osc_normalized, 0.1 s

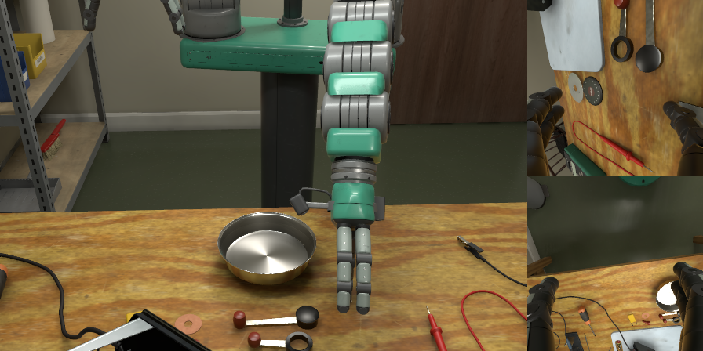R 667 -193 1066, 0 0 -100, -9 100 0, 126, tips 0 -75 146, 12 74 147, -12 74 147. L 993 179 818, 65 3 -76, -76 -3 -65, 116, tips 0 65 147, 12 -68 147, -12 -68 147. Camera 1537 147 1333, -84 -12 -52, -14 99 0

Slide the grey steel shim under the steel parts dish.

[0.000, 0.000, 0.000, 0.000, 0.000, 0.000, -1.00, 0.000, 0.000, 0.000, 0.000, 0.000, 0.000, 0.000, 0.000, 0.000, -0.061, -0.007, 0.002, 0.000, 0.000, 0.000, -0.95, 0.000, 0.002, -0.006, 0.000, 0.000, 0.000, 0.000, 0.000, 0.000]
